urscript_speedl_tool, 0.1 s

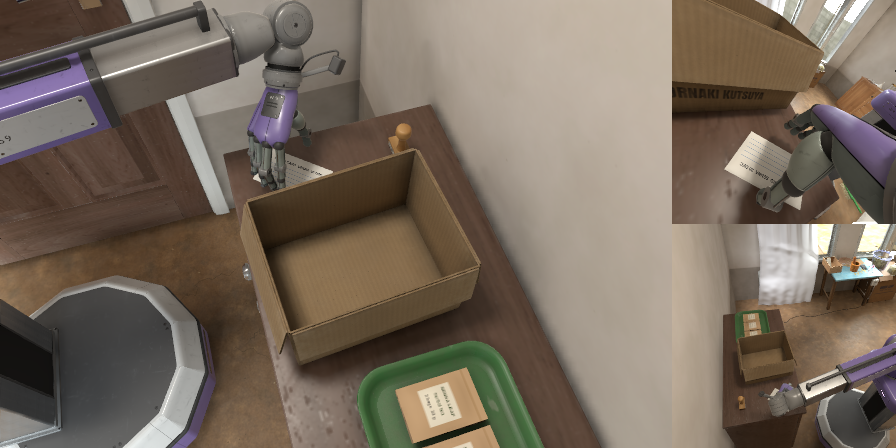R -89 768 550, 16 98 -12, -43 -4 -90, 93, tips 15 -7 122, 21 101 120, 4 102 123, -13 103 120, -28 100 99. Camera 816, -1 87 48, 100 2 0

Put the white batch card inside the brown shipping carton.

speedl(in_tool([-0.011, -0.002, 0.059, 0.00, 0.00, 0.00]), a=5)
rq_move(18)
set_thumb([0.000, 0.010, 0.000])
set_index([0.000, -0.010, 0.000])
set_middle([0.000, -0.010, 0.000])
set_ring([0.000, -0.010, 0.000])
set_little([0.000, -0.010, 0.010])
